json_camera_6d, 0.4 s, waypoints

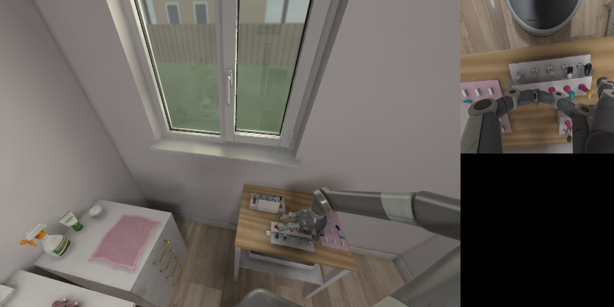R 372 397 779, -1 78 62, -94 -23 27, 5, tips 0 -18 158, 30 115 165, 0 10 160, -30 114 165. Base. Camera 890, 0 -79 -62
{"arm": {"position": [0.372, 0.397, 0.779], "rotation": [-0.352, 0.579, -0.735, -0.936, -0.230, 0.267], "gripper": 0.005, "thumb": [0.000, -0.018, 0.158], "index": [0.030, 0.115, 0.165], "middle": [0.000, 0.010, 0.160], "ring": [-0.030, 0.114, 0.165]}, "base": [0.000, 0.000, 0.000]}

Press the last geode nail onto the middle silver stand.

{"arm": {"position": [0.331, 0.412, 0.772], "rotation": [0.252, 0.598, -0.760, -0.967, 0.141, -0.210], "gripper": 0.000, "thumb": [0.000, -0.014, 0.156], "index": [0.030, 0.115, 0.165], "middle": [0.000, 0.005, 0.157], "ring": [-0.030, 0.114, 0.165]}, "base": [0.000, 0.000, 0.000]}
